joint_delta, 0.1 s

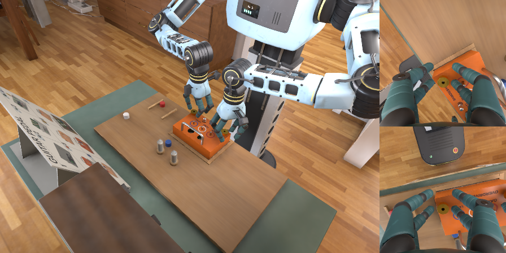R joints 40 26 -67 112 53 -103 -5, 342 -48 89, -8 2 -100, 21 98 0, 34, tips 19 -25 131, 19 25 131, -19 25 131, -19 -25 131. L joints 71 37 -98 117 64 -84 -128, 367 105 89, 4 7 -100, 86 -52 0, 33, tips 19 25 131, 19 -25 131, -19 -25 131, -19 25 131. Torso joints 706. Base. Camera 875 367 665, -54 -46 -71, -68 73 5

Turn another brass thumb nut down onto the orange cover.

R567521434502541515155500i500500500m500500499r500500500 L455502548497510458860500i500500500m500500500r500500500 B500500500
